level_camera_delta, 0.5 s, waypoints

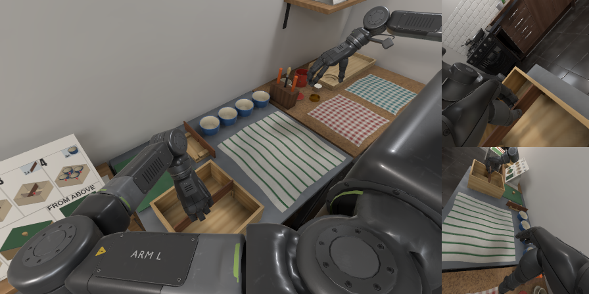R 395 450 722, 0 100 0, -99 0 -17, 96, tips 15 -12 123, 21 106 124, 4 106 125, -13 107 122, -28 104 102. L -85 587 262, 7 100 4, -47 0 88, 0, tips 15 -40 125, 21 -56 125, 4 -53 125, -13 -49 121, -28 -51 109. Base. Camera 692, -1 75 66, 100 2 0

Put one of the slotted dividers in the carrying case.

R500500500t500500500i500500500r500500500 L500546500500500500499t498486495i499507498m500504498r501503499l500500500 B500500500
